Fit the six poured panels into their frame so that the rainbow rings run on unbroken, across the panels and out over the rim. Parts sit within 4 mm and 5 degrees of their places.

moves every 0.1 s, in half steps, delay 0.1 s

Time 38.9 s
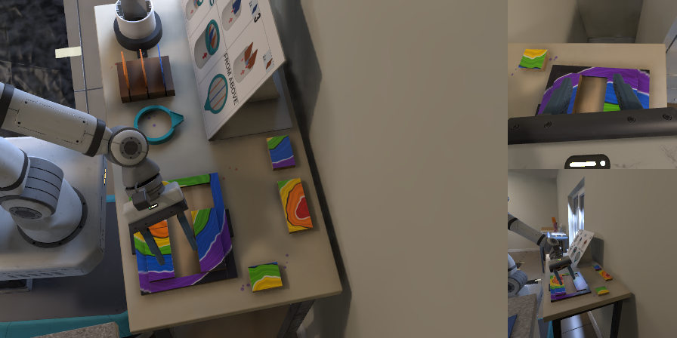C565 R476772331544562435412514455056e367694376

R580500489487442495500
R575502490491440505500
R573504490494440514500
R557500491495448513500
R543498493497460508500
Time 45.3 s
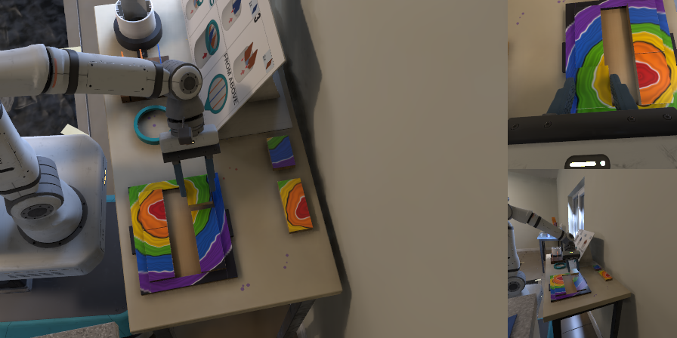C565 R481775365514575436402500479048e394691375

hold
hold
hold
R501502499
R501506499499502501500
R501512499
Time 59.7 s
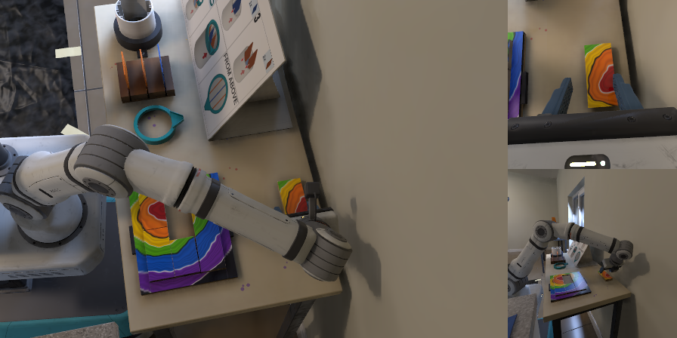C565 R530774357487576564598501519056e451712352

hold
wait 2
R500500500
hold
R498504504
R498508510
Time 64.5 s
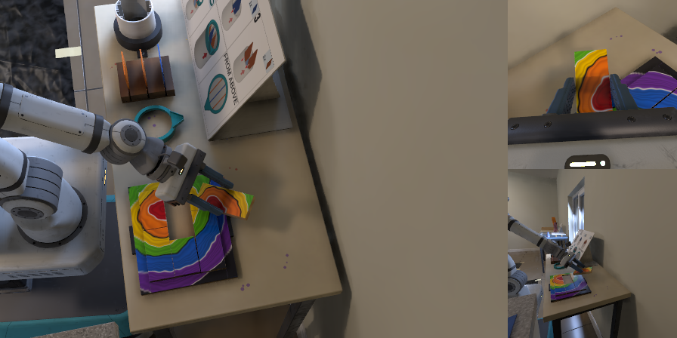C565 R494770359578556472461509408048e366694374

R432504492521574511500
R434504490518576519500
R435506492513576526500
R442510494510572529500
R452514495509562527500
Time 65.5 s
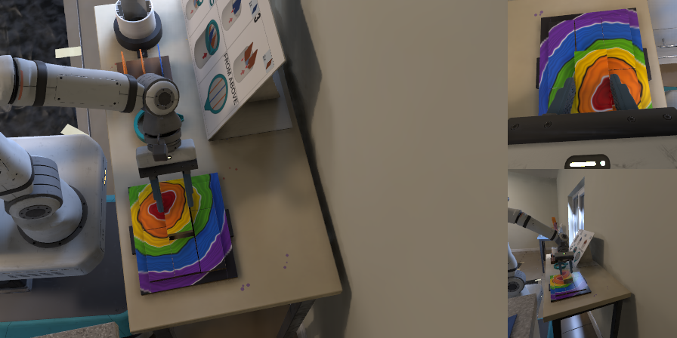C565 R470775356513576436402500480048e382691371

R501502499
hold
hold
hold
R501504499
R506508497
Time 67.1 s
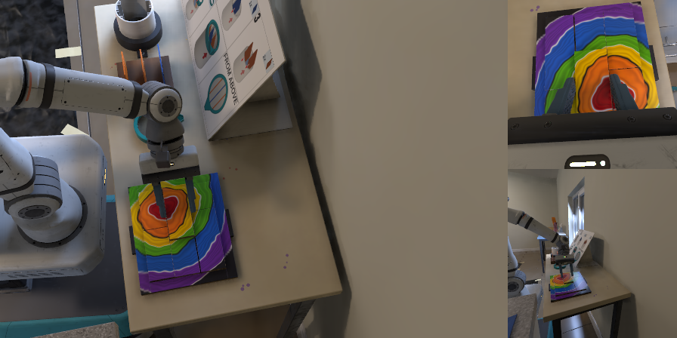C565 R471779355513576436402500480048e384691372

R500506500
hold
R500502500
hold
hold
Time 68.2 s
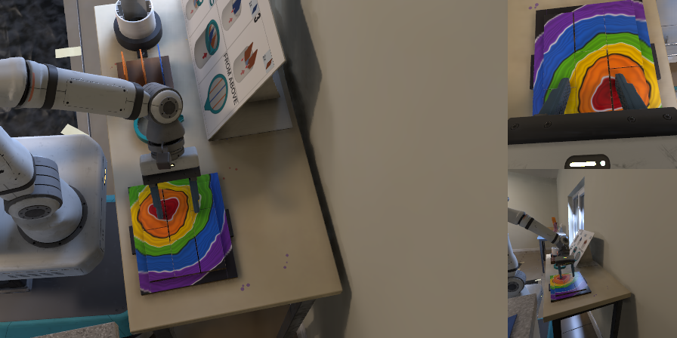C565 R472780355513576436402500480062e385691372

hold
hold
hold
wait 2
R500492500
R499480501
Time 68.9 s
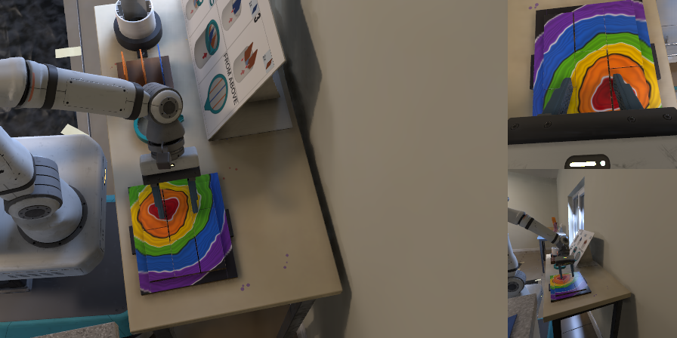C565 R472780355513576436402500480056e385691372

R497454511
R493428525
R491408541
R488400549
R490404551
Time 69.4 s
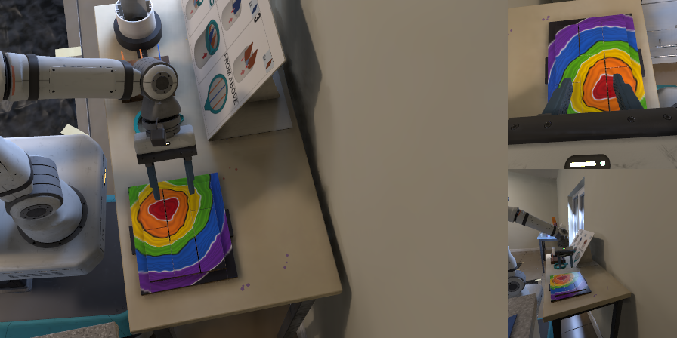C565 R470764361513576436402500480056e380691370

R490414545
R493440531
R495466518
R498488507
R500496503
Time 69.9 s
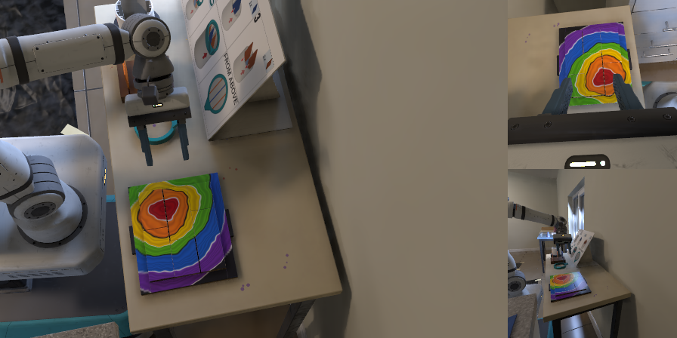C565 R469748370513576436402500480056e378692367

hold
hold
hold
hold
hold
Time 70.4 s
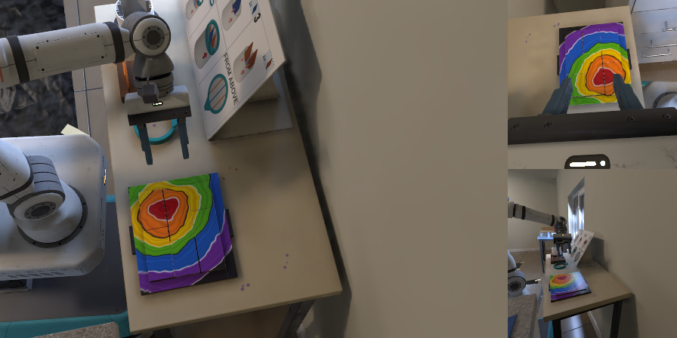C565 R469748370513575436402500480056e378692367

hold
hold
hold
hold
hold
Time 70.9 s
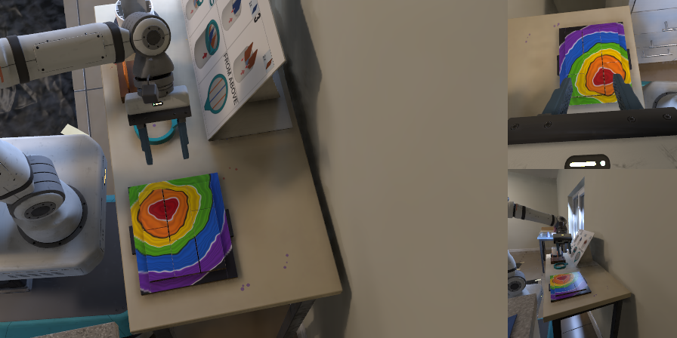C565 R469748370513575436402500480056e378692367

done
